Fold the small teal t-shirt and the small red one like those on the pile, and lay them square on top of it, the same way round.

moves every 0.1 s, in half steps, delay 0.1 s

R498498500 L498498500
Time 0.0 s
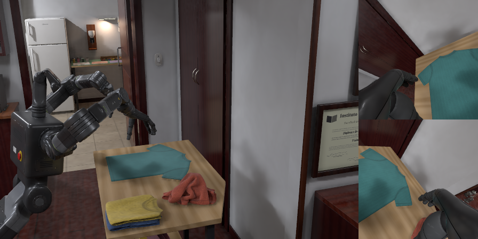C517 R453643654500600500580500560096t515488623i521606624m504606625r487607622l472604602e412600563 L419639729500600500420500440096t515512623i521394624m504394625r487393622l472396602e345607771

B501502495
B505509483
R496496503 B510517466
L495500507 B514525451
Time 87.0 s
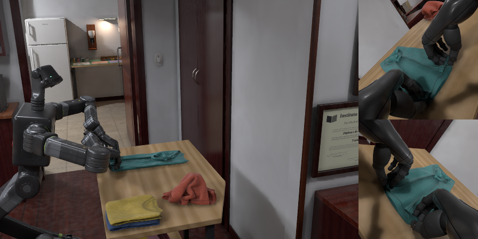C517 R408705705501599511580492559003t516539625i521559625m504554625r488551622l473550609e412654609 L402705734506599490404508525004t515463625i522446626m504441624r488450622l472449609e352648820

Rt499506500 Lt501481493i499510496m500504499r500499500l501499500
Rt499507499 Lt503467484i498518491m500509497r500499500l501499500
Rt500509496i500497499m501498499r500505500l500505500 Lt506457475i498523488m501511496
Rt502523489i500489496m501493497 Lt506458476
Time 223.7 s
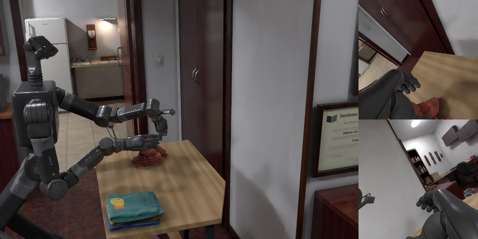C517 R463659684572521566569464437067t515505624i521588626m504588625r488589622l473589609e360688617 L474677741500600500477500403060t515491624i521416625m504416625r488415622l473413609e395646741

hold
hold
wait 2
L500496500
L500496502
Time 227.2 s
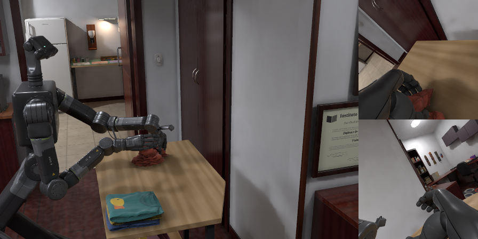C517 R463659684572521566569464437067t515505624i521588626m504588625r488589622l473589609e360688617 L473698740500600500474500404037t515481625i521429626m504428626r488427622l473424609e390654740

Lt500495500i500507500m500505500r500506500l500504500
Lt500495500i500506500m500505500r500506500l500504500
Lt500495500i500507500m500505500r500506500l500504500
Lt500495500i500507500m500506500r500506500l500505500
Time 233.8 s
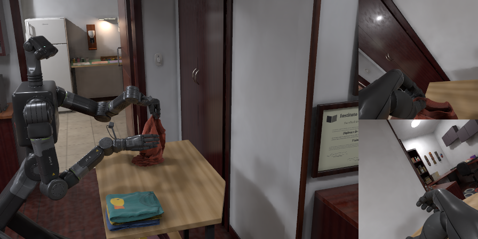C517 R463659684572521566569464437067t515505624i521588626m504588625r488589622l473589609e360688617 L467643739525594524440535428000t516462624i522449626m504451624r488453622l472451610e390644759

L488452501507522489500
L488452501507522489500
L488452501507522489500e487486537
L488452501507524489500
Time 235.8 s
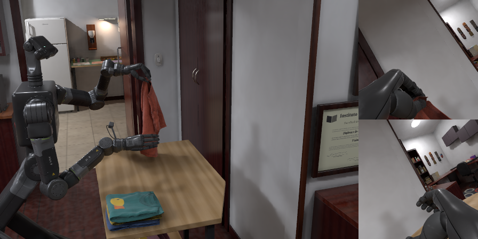C517 R463659684572521566569464437067t515505624i521588626m504588625r488589622l473589609e360688617 L458593740573568492432573495000t517461624i522448626m504452624r488453622l472451610e372633789

L490450503499524488500e479484524
L492452503499522488500e481482520
L494468501499514492500
hold
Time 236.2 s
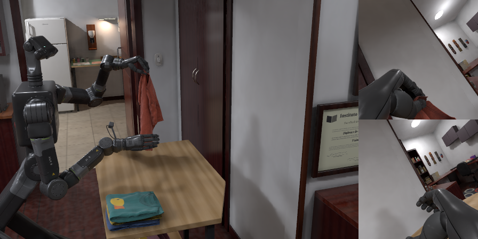C517 R463659684572521566569464437067t515505624i521588626m504588625r488589622l473589609e360688617 L456583740576561480438578505000t518461624i522448626m504452624r488453622l472451610e369630793

L500498496
hold
hold
hold
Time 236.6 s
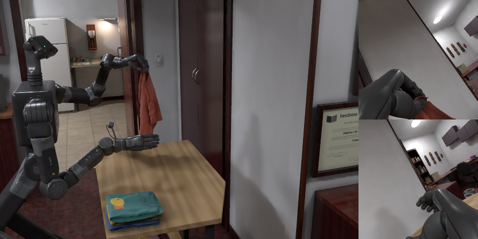C517 R463659684572521566569464437067t515505624i521588626m504588625r488589622l473589609e359688617 L456582740576561479438579505000t518461624i522448626m504452624r488453622l472451610e369630792

hold
L499498494
hold
hold
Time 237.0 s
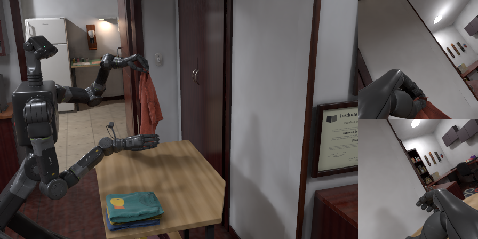C517 R463659684572521566569464437067t515505624i521588626m504588625r488589622l473589609e359688617 L456582740576561479438579505000t518461624i522448626m504452624r488453622l472451610e369630792

hold
hold
hold
hold
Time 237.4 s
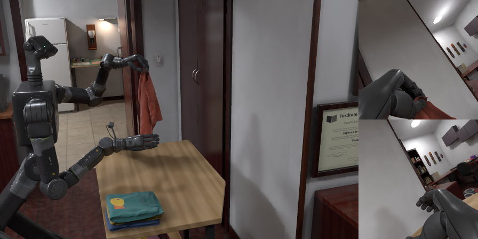C517 R463659684572521566569464437067t515505624i521588626m504588625r488589622l473589609e359688617 L456582740576561479438579505000t518461624i522448626m504452624r488453622l472451610e369630792

hold
hold
hold
L498498498
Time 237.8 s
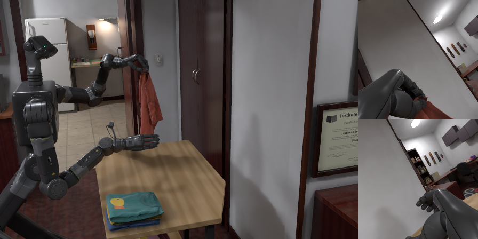C517 R463659684572521566569464437067t515505624i521588626m504588625r488589622l473589609e359688617 L456582740576561479438579505000t518461624i522448626m504452624r488453622l472451610e369630792

hold
hold
hold
hold
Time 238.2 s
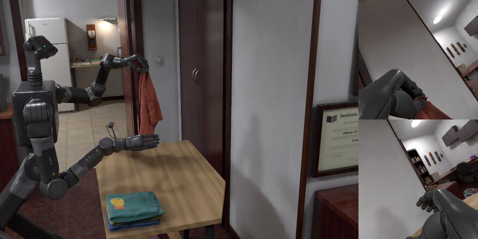C517 R463659684572521566569464437067t515505624i521588626m504588625r488589622l473589609e359688617 L456582740576561479438579505000t518461624i522448626m504452624r488453622l472451610e369630792

hold
hold
hold
hold
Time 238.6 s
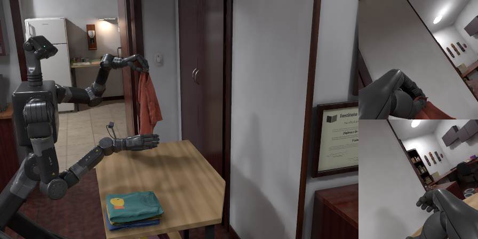C517 R463659684572521566569464437067t515505624i521588626m504588625r488589622l473589609e359688617 L456582740576561479438579505000t518461624i522448626m504452624r488453622l472451610e369630792

hold
hold
hold
hold
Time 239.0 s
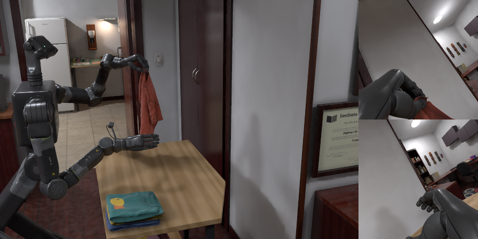C517 R463659684572521566569464437067t515505624i521588626m504588625r488589622l473589609e359688617 L456582740576561479438579505000t518461624i522448626m504452624r488453622l472451610e369630792

R500494500500498500500t500501500m500499500r500499500
R503476506503488504500t500505500i500496500m500495500r500495500l500497500e538496472
R506458513507476507500l500497500e567488450
R508450517507468509500i500496500l499498500
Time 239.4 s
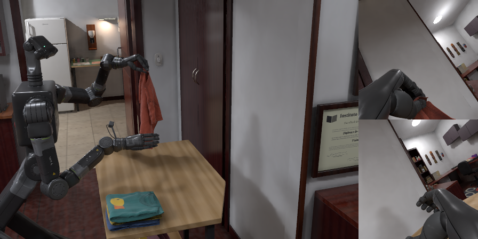C517 R463656685568521571573466440062t515508624i521586626m504585625r488586622l473586610e367687612 L455582740576561479439579505000t518461624i522448626m504452624r488453622l472451610e369630792

R508448519507466509500t501507500i500497500l499501499
R508446519507466509500t500501500i500499500l499506498
R506446519507468509500l499503499
R506446519507468511500l499504499
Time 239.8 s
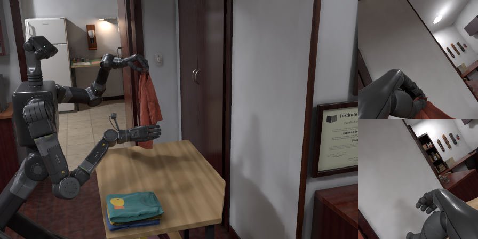C517 R464645690548521585587474458055t515513624i521582626m504583625r488584622l473583611e383681603 L456582740576561479438579505000t518461624i522448626m504452624r488453622l472451610e369630792

R508448521507468511500l499503499
R508448521507466509500
R507448523507466509500
R505448527507468511500e572434469
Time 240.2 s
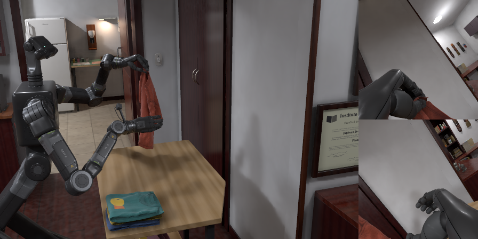C517 R465635695525519595596482478057t515511624i521583626m504583625r488584622l473583611e399670595 L456583740576561479438579505000t518461624i522448626m504452624r488453622l472451610e369630792

R504450535505468513500
R503454541503468512500
R503456545500468514500
R502458549500470516500
